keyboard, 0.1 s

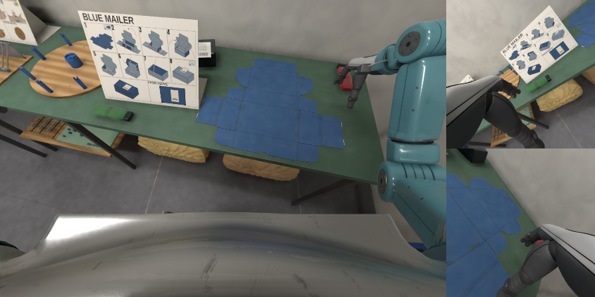R 391 387 402, 7 99 -10, 5 10 99, 96, tips 15 -12 123, 21 106 124, 4 106 125. L -510 287 189, 0 100 0, 0 0 -100, 96, tips 15 12 123, 21 -106 124, 4 -106 125. Base. Head 0 63. Camera 1347, 0 89 45, 100 0 0

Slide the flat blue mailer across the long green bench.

R> d4 f1 s1
